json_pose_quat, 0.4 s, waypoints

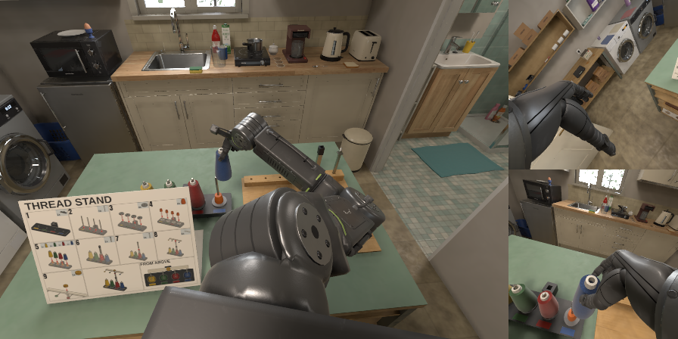R 266 -648 262, 49 6 -87, 12 -99 0, 21, tips 13 15 105, 12 60 106, 5 37 56, -8 35 50, -18 34 45. L 446 158 581, 0 0 -100, -100 0 0, 81, tips 13 10 103, 18 -89 104, 3 -90 105, -11 -90 102, -24 -88 86. Base. Head -80 42. Camera 65 -84 728, 13 -73 -67, -98 -17 0
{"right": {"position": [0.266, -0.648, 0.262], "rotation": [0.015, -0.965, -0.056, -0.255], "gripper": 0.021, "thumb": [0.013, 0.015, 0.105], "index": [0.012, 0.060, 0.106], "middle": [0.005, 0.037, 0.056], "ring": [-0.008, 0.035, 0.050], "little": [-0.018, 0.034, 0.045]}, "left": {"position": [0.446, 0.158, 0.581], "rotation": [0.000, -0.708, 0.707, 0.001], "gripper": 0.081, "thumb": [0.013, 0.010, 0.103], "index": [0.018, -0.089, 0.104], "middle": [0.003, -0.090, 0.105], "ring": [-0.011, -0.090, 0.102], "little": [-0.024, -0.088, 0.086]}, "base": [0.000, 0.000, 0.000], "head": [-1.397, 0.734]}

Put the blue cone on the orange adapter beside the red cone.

{"right": {"position": [0.296, -0.645, 0.229], "rotation": [0.011, -0.969, -0.057, -0.239], "gripper": 0.006, "thumb": [0.013, 0.019, 0.104], "index": [0.013, 0.056, 0.105], "middle": [0.005, 0.037, 0.057], "ring": [-0.008, 0.034, 0.051], "little": [-0.018, 0.034, 0.046]}, "left": {"position": [0.447, 0.157, 0.581]}}
